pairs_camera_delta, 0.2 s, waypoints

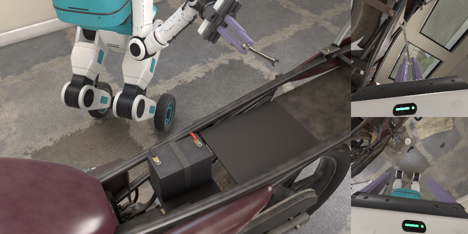R -423 -390 840, 5 69 72, -95 -19 25, 128. L 174 -180 817, 38 67 -64, 53 -73 -44, 15. Camera 1354, -5 -69 -72

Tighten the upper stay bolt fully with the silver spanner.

R: rotation rx=+0.0 ry=+0.0 rz=+0.0 | L: position x=+6 y=+0 z=+6 rotation rx=-3.3 ry=-8.8 rz=+1.8 grip=-14
